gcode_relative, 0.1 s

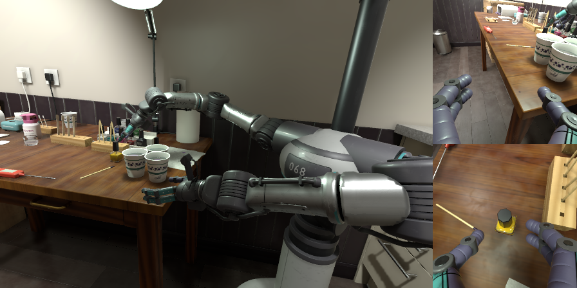R 409 -490 838, 57 -31 -77, -47 -88 0, 39, tips 0 -26 96, 8 25 96, -8 25 96. L 417 -129 829, 43 -87 -24, -90 -44 1, 62, tips 0 37 96, 8 -36 97, -8 -36 97. Camera 557 241 1047, -57 -77 -30, -81 58 7

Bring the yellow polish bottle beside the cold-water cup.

T1 G91 G1 X4.1 Y-2.3 Z-6.0 A0.0 B0.0 C0.0 S32.1
T1 M100 (thumb) 0.0 3.0 0.0
T1 M100 (index) 0.0 -3.0 0.0
T1 M100 (middle) 0.0 -3.0 0.0
T2 G91 G1 X0.0 Y0.0 Z0.0 A0.0 B0.0 C0.0 S62.5
